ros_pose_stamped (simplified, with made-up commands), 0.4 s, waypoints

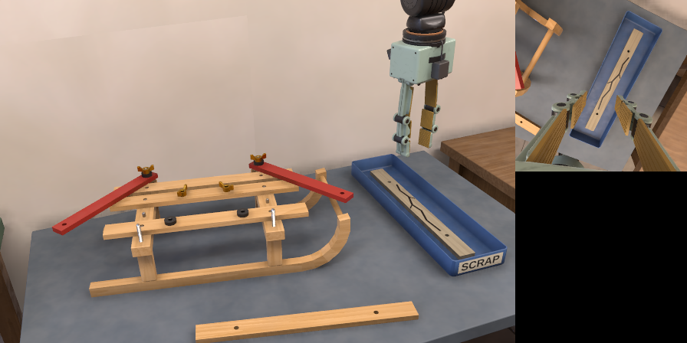R 594 -187 222, 0 -1 -100, -6 -100 1, 64. Base. Camera -97 773 764, 72 -52 -47, -61 -79 -5
pose: {position: {x: 0.5936, y: -0.1873, z: 0.2221}, orientation: {x: 0.999, y: -0.032, z: 0.000, w: 0.004}}
gripper: {position: 0.0643}
base: {forward: 0.0000, left: 0.0000, turn_left: 0.000}

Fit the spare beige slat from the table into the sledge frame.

pose: {position: {x: 0.5569, y: -0.0351, z: 0.2308}, orientation: {x: 0.992, y: 0.127, z: -0.002, w: 0.000}}
base: {forward: 0.0001, left: -0.0001, turn_left: 0.000}
